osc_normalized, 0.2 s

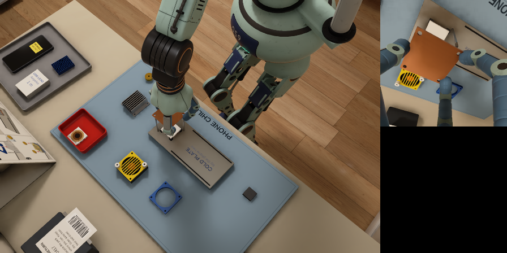R 430 216 125, 0 0 -100, -27 96 0, 58, tips 0 -54 148, 24 17 147, -23 17 147. Base. Camera 602 598 888, -23 -40 -89, -86 51 -1

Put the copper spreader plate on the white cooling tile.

[-0.006, -0.006, -0.037, 0.000, 0.000, 0.007, 0.40, 0.000, 0.000, 0.000, 0.000, 0.000, 0.000, 0.000, 0.000, 0.000, 0.000, 0.000, 0.000]
